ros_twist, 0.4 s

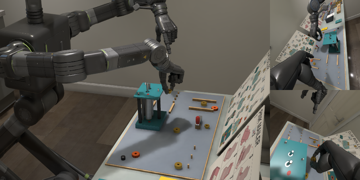R 565 9 165, 0 0 -100, 39 92 0, 6, tips 15 32 124, 16 61 125, 7 45 63, -10 41 57, -22 42 52. L 482 241 245, -1 0 -100, -64 77 0, 72, tips 15 12 123, 15 -106 124, 6 -43 74, -10 -40 66, -21 -39 60. Base. Camera 895 -1253 821, -31 84 -45, 94 32 -6

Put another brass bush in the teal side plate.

right_twist: {linear: {x: -0.153, y: 0.020, z: 0.089}, angular: {x: -0.01, y: 0.01, z: -0.51}}
right_gripper: {position: 0.000}
right_thumb: {thumb_x: 0.000, thumb_y: 0.000, thumb_z: 0.000}
right_index: {index_x: 0.000, index_y: 0.000, index_z: 0.000}
right_middle: {middle_x: 0.000, middle_y: 0.002, middle_z: -0.002}
right_ring: {ring_x: 0.000, ring_y: 0.003, ring_z: -0.003}
right_little: {little_x: -0.001, little_y: 0.001, little_z: -0.003}
left_twist: {linear: {x: -0.001, y: 0.000, z: 0.000}, angular: {x: 0.00, y: 0.00, z: 0.00}}
left_gripper: {position: 0.072}
left_thumb: {thumb_x: 0.000, thumb_y: 0.000, thumb_z: 0.000}
left_index: {index_x: 0.000, index_y: 0.000, index_z: 0.000}
left_middle: {middle_x: 0.000, middle_y: 0.000, middle_z: 0.000}
left_ring: {ring_x: 0.000, ring_y: 0.000, ring_z: 0.000}
left_little: {little_x: 0.000, little_y: 0.000, little_z: 0.000}
cmd_vel: {linear: {x: 0.000, y: 0.000}, angular: {z: 0.000}}
